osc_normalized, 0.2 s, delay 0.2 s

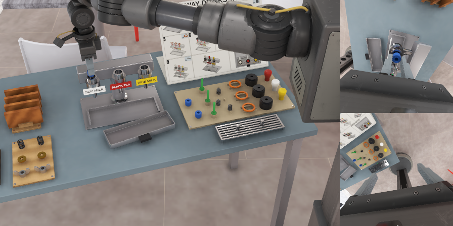R 457 -7 447, 0 0 -100, 0 -100 0, 110. L 397 755 214, 0 0 -100, 97 25 0, 22. Base. Camera -840 465 1131, 74 2 -67, 0 -100 -3

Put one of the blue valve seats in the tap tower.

[0.000, 0.000, 0.000, 0.000, 0.000, 0.000, -1.00, 0.000, 0.002, -0.057, 0.000, 0.000, 0.000, 0.70, 0.000, 0.000, 0.000]
